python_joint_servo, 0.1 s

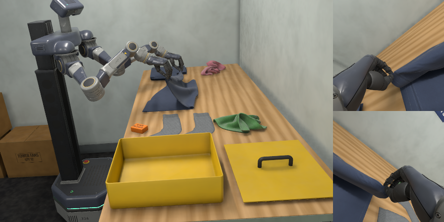R joints 50 76 -65 100 43 -75 42, 603 -224 190, 31 0 -95, 95 0 31, 0, tips 15 47 121, 23 58 126, 3 55 125, -12 50 122, -28 52 109. L joints -39 74 75 82 -35 -61 -46, 678 202 110, 30 0 -96, -96 1 -30, 0, tips 20 -49 121, 22 -60 126, 4 -46 121, -12 -49 122, -28 -51 109. Torso joints 476. Base. Camera 662 -1822 639, -4 93 -38, 100 2 -8
right.servo_j([0.866, 1.334, -1.139, 1.753, 0.742, -1.308, 0.726])
right.gripper.move(0.000)
right.move_thumb(0.015, 0.047, 0.121)
right.move_index(0.023, 0.058, 0.126)
right.move_middle(0.003, 0.055, 0.125)
right.move_ring(-0.012, 0.050, 0.122)
right.move_little(-0.028, 0.052, 0.109)
left.servo_j([-0.673, 1.290, 1.316, 1.437, -0.609, -1.057, -0.811])
left.gripper.move(0.000)
left.move_thumb(0.020, -0.049, 0.121)
left.move_index(0.022, -0.060, 0.126)
left.move_middle(0.004, -0.046, 0.121)
left.move_ring(-0.012, -0.049, 0.122)
left.move_little(-0.028, -0.051, 0.109)
torso.move(0.476)
base.move(0.000, 0.000, 0.000)

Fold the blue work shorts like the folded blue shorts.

right.servo_j([0.920, 1.277, -1.181, 1.843, 0.695, -1.306, 0.755])
right.move_thumb(0.021, 0.078, 0.101)
right.move_index(0.019, 0.033, 0.114)
right.move_middle(0.005, 0.043, 0.119)
right.move_ring(-0.012, 0.051, 0.122)
left.servo_j([-0.703, 1.260, 1.338, 1.493, -0.559, -1.059, -0.840])
left.move_thumb(0.021, -0.079, 0.101)
left.move_index(0.019, -0.031, 0.113)
left.move_middle(0.004, -0.044, 0.120)
left.move_little(-0.027, -0.051, 0.109)
